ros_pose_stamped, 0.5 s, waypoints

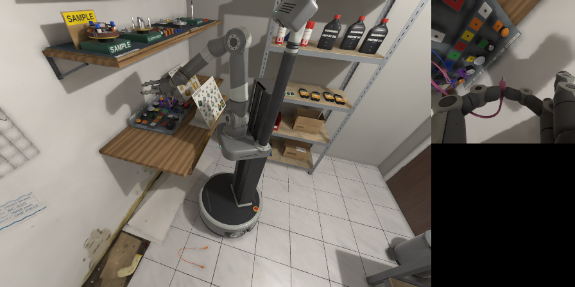R 528 -370 1134, 65 -48 -59, 75 37 54, 4, tips 0 -16 159, 30 104 173, 0 11 161, -30 94 177. Base. Camera 379 812 1689, -18 -72 -67, -98 20 5
pose: {position: {x: 0.5283, y: -0.3705, z: 1.1345}, orientation: {x: 0.560, y: 0.692, z: 0.023, w: 0.454}}
gripper: {position: 0.0037}
thumb: {thumb_x: 0.0000, thumb_y: -0.0159, thumb_z: 0.1589}
index: {index_x: 0.0303, index_y: 0.1036, index_z: 0.1731}
middle: {middle_x: 0.0000, middle_y: 0.0111, middle_z: 0.1610}
ring: {ring_x: -0.0303, ring_y: 0.0941, ring_z: 0.1767}
base: {forward: 0.0000, left: 0.0000, turn_left: 0.000}

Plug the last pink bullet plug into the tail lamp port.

pose: {position: {x: 0.4923, y: -0.4218, z: 1.1328}, orientation: {x: 0.447, y: 0.741, z: -0.021, w: 0.500}}
gripper: {position: 0.0000}
thumb: {thumb_x: 0.0000, thumb_y: -0.0049, thumb_z: 0.1519}
index: {index_x: 0.0303, index_y: 0.1076, index_z: 0.1705}
middle: {middle_x: 0.0000, middle_y: -0.0059, middle_z: 0.1510}
ring: {ring_x: -0.0303, ring_y: 0.0943, ring_z: 0.1766}
